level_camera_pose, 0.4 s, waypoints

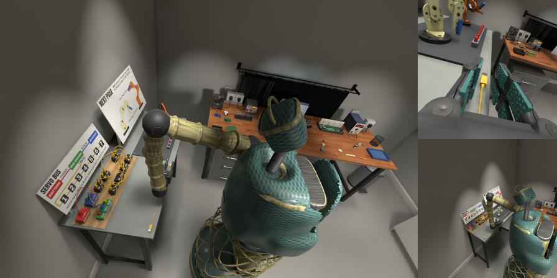R -102 1101 820, 11 26 96, 99 0 -11, 27. Base. Camera 1140, 10 70 71, 99 -15 0
R474775455511526596599500489027 B500500500

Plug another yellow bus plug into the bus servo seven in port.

R475778459512526596599500488027
